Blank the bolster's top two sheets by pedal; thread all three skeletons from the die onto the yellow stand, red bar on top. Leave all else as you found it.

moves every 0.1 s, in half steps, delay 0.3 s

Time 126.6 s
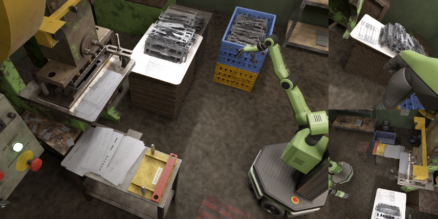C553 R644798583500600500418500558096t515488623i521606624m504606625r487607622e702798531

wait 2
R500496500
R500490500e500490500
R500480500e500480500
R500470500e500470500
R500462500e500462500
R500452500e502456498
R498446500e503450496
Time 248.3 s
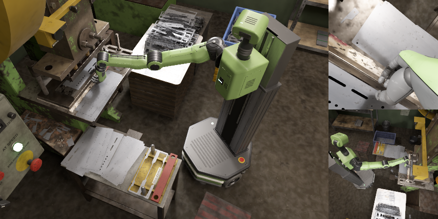C553 R394790538420548536544588481016t515532624i521563626m504561625r487562622e491750525

hold
hold
hold
R512498492500504500500i500499500m500498500r500498500
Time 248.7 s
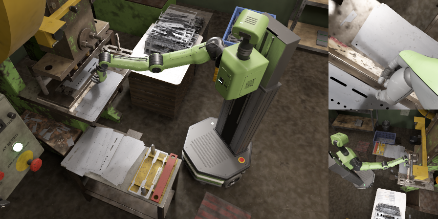C553 R395788537419545538541589481014t515532624i521561625m504561625r487562622e493755526

R525494486502506502500t500504500i500495500m500495500r500495500
R540494480503506505500m500495500r500495500
R550494478503504507500t500504500i500495500m500494500r500494500
R559498476505500507500t500504500i500495500m500494500r500494500
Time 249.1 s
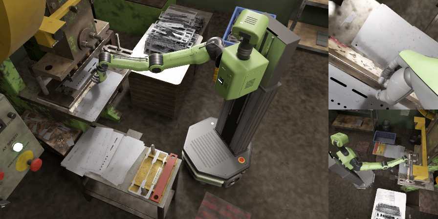C553 R396788536419545539540589481014t515532624i521561625m504561626r487562622e493756526

R565504475507496509500t500504500i500495500m500494500r500494500
R571506476506494511500t500504500i500495500
R577506477504492511500t500504500
R585508476504492511500t500501500
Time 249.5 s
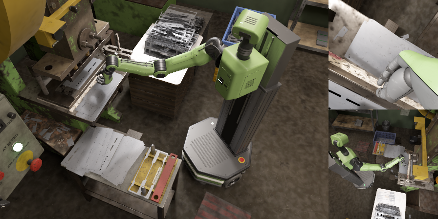C553 R406787532418540542536592482003t515537624i521555626m504554626r487555622e500769528

R593514475503490509500t501509497i499494497m500498498
R595524478503488507500t502518493i498489495m500495497
R592536481501488506500t502521491i498487494m500494497
R581554488499488504500t502511496i499492497m500498499
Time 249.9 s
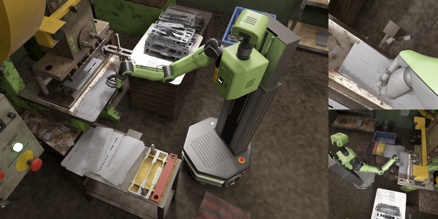C553 R423788526413532538529595488000t515540625i522552626m504550626r487551622e512784534

R566572493500488500500t501502499i500497499m500501500
R547588498499492496500t501500499i501497499
R530596501499494494500
R517600505499494494500m500499500
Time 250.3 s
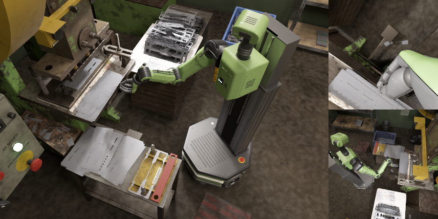C553 R444798521408527530526596491000t514543623i520551626m504549625r487551622e532798543

R511602508499494494500
R501602508499494496500
R492602511499494496500
R484602511499496496500
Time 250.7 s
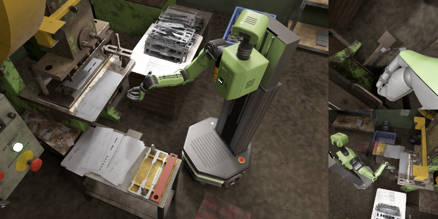C553 R450816522408530525529595492000t515541623i522551625m504549624r487551622e541802546

R482602513499496496500
R479600515
R481598517500496498500
R487592516500496498500
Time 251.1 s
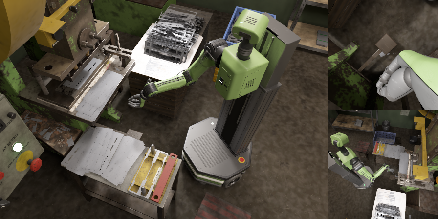C553 R449838525408533522533594492000t515541623i522551625m504549625r487551622e546803546

R495582515500496498500t501503500
R500566512
R503550509500498498500
R504528503
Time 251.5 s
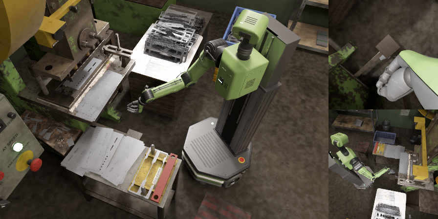C553 R445862529408535519535594493000t515541623i522551625m504549625r487551622e544804542

R502508500500500500500
hold
hold
hold
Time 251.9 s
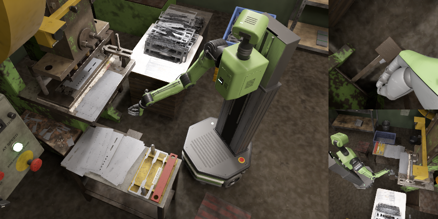C553 R445871531409536518536593493000t515541624i522551625m504549625r487551622e543804540

R500502498
R500506498e500506500
R500514500e500516500
R500524500e500524500
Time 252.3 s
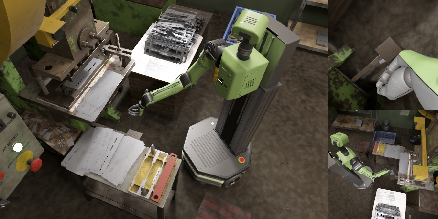C553 R445871531408536518536593493000t515541624i522551625m504549625r487551622e543804540

R500532500e500532500
R500538500e500540500
R500546500e500544500
R500552500e498544498
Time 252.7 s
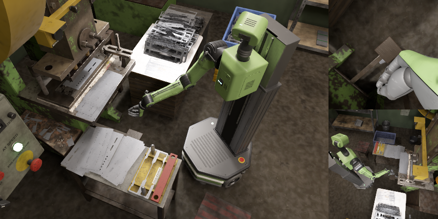C553 R445874531409536518536593493000t515541624i522551625m504549625r487551622e543807540

R500552498e499544496
R500548498e498544498
R500548498e498544498
R500544498e500544500
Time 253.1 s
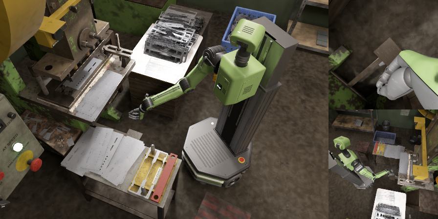C553 R445884531409536518536593493000t515541624i522551625m504549625r487551622e543816540

R500544498e500544500
R500544500e500544500
R500544500e500544500
R500544500e500544500
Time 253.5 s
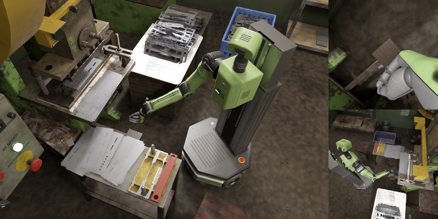C553 R445894531409536517536593493000t515541624i522551625m504549625r487551622e543826540

R500544500e500544500
R502546500e500544500
R502546500e500544500
R500546498e500544498
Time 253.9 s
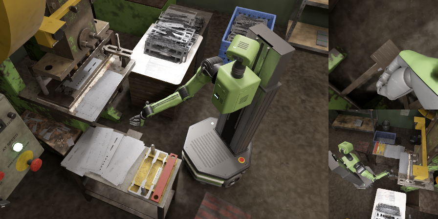C553 R445904531409536518536593493000t515541624i522551625m504549625r487551622e543836540

R500544498e500544500
R500542498e500544500
R500544500e500544500
R500548500e498544498
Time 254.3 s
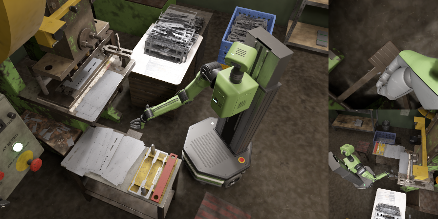C553 R445915531409536518536593493000t515541624i522551625m504549625r487551622e543848540

R500546500e500544500
R500544498e500544500
R500542498e500544500
R500544500e500544500
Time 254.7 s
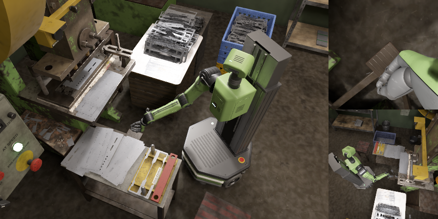C553 R445924531409537518536593493000t515541624i522551625m504549625r487551622e543855540

R500544500t500503499e500544500
R500540500e502544502
R500532500e503544505
R500524500e504532503
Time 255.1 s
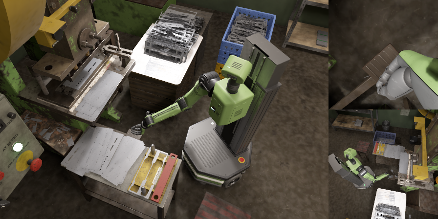C553 R445934531409536518536593493000t515541624i522551625m504549625r487551622e543865540

R500514500e502516500
R500506500
hold
hold
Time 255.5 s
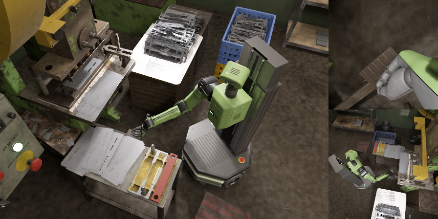C553 R445941531409536518536593493000t514541624i522551625m504549625r487551622e543874540

hold
hold
R500520500500496500500
R498540502500494500500
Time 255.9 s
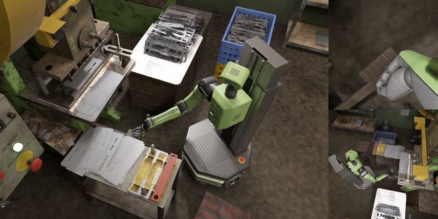C553 R445941531409536518536593493000t514541624i522551625m504549625r487551622e543875540

R496548501500494500500
R494548499500494502500
R494550499500494500500
R500558502500494498500
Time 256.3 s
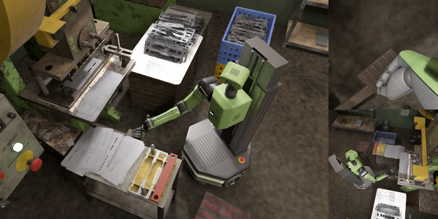C553 R444946531408536516536593494000t514541624i522551625m504549625r487551622e542875539

R501556504500494500500
R505550507500496500500t500504498m499508502
R507544509500496500500m499509503r500501500
R510536512
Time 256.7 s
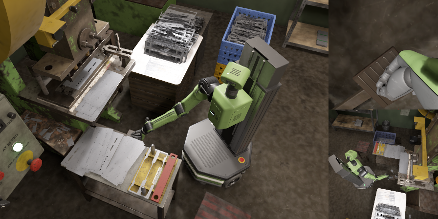C553 R443955530407536511536593496000t516540624i522550625m505542622r487551622e536873533

R512526514
hold
Rm498513505
R508516522t500504499
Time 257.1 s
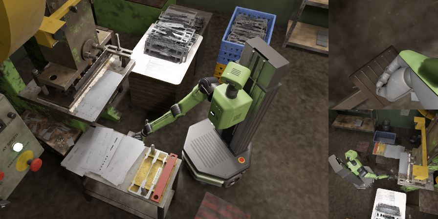C553 R443960528407536508536593497000t516539624i522550625m505537620r488547620e529870527

R506508523
R504494525500504502500
R501480529499508504500
R501470529499508504500i499497499
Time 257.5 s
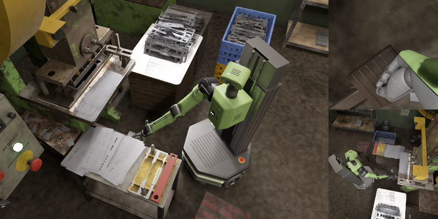C553 R443961527407537508537593497000t517539624i522550625m505537620r488547620e528869526

R503462529501508504500
R507454528502508502500
R508448526502510502500
R506442525502510502500i500497499
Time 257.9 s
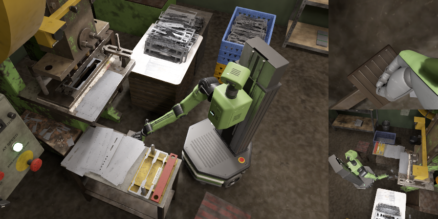C553 R443954527408537511537593495000t517540624i521550625m505538620r488548621e537874533

R497436520501508504500t501502499
R500452512500508502500t501502499
R499474506500504502500
R499490504
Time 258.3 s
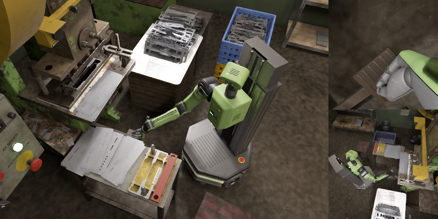C553 R445945529408537516536593494000t515540624i521551625m503549625r487551621e542875538

hold
R500500500m501500500
hold
hold
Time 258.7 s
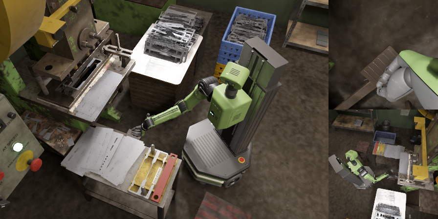C553 R445938531409536519535593493000t515540623i521550625m503550625r487551621e544875542

Rm500499500
R500502502
hold
Rt501503499
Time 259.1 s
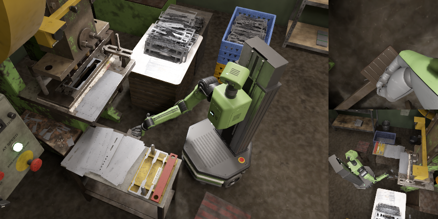C553 R445938531409536519535593493000t515540623i521550625m504550625r487551621e544875542

hold
hold
hold
hold
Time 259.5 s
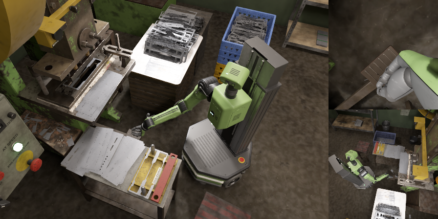C553 R445938531409536519535593493000t515540623i521550625m504549625r487551621e544875542

R500494500
R500486500e498486500
R500478500e498474498
R498470498e498466498
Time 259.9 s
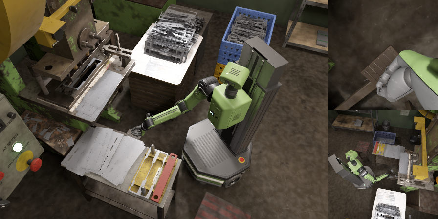C553 R445938531409536519535593493000t515540623i521550625m504549625r487551621e544875542

R500462500e500464500
R500454500e502460502
R500448500e501458504
R500450500e502458502
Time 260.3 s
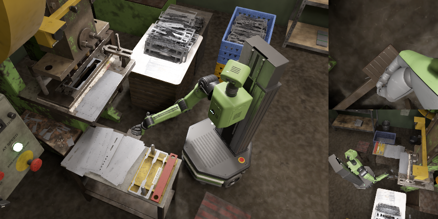C553 R445934531409536519535593493000t515540623i521550625m504549625r487551622e544870542

R500456502e500458500
R500460502e500458500
R500456500e500458500
R500454500e500458500
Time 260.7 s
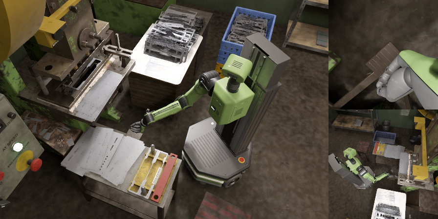C553 R445923531409535519535593493000t515540623i521550625m504549625r487551622e544861542

R500458500e500458500
R500460500e500458500
R500456500e500458500
R500458500e500456500
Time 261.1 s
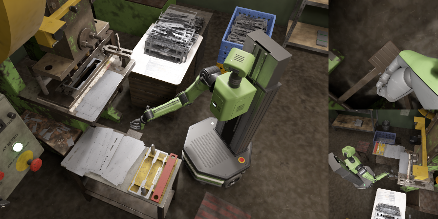C553 R445914531409535519535593493000t515540623i521550625m504549625r487551622e544852542

R500458502e500456500
R500456500e500456500
R500452500e500456500
R500454500e500456500
